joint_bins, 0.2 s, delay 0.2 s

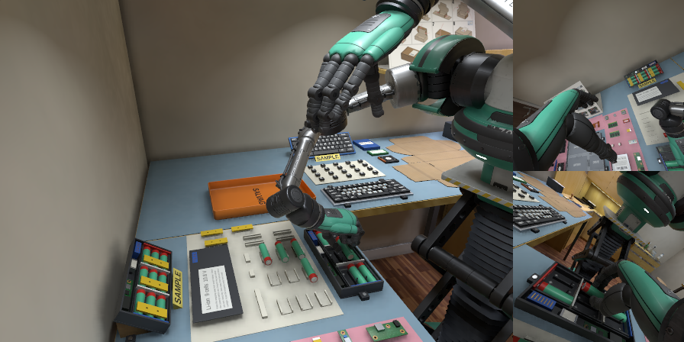R joints 77 30 -94 71 121 -105 -122, 379 -139 45, -30 0 -96, -93 24 29, 13, tips 15 33 124, 24 61 125, 7 61 125, -10 42 56, -22 41 51. L joints 97 13 -56 91 53 -110 60, 519 -9 408, 0 0 -100, -100 0 0, 96, tips 15 12 123, 21 -106 124, 4 -106 125, -13 -107 122, -28 -104 102. Torso joints 261. Base. Camera 833 347 531, -39 -82 -41, -90 44 -3

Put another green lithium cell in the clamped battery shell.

126 128 128 126 127 129 125 0 128 128 128 128 128 128 128 128 128 128 128 128 128 128 128 128 128 128 128 128 128 128 255 128 128 128 128 128 128 128 128 128 128 128 128 128 128 128 128 128 128 128
